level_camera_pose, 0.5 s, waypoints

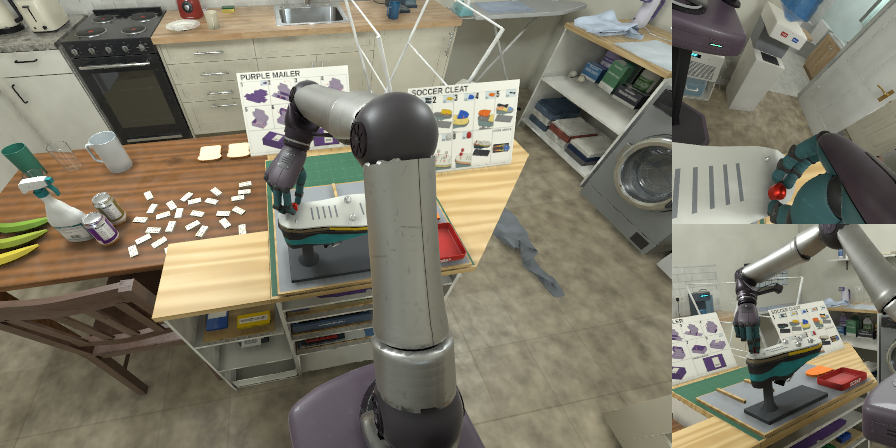R -101 524 513, 0 100 0, -50 0 -87, 18, tips 14 30 124, 24 63 125, 6 64 125, -10 43 56, -22 42 50. Base. Camera 754, 0 76 65, 100 0 0
R475631378500600500450500413018t500500500i500500500m500500500r500500500l500500500 B500500500

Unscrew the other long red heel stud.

R475631378500600500401500516021t501499500i500502500r500497507l500497508
